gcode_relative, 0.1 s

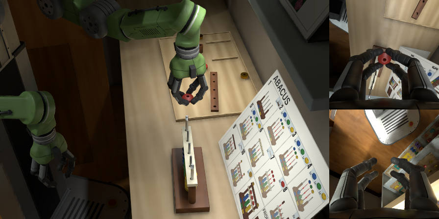R 168 -185 42, 0 0 -100, 46 89 0, 30, tips 18 -23 146, 18 23 147, -18 23 147, -18 -23 147. L 483 60 192, -1 1 -100, 84 54 0, 4, tips 19 10 145, 18 -10 145, -18 -10 144, -18 11 145. Base. Camera 721 -855 982, -24 71 -66, 96 29 -4

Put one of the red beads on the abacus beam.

T1 G91 G1 X0.0 Y0.0 Z0.0 A0.0 B0.0 C0.0 S30.1
T2 G91 G1 X7.1 Y-25.0 Z0.7 A-0.3 B-0.3 C-2.2 S0.0
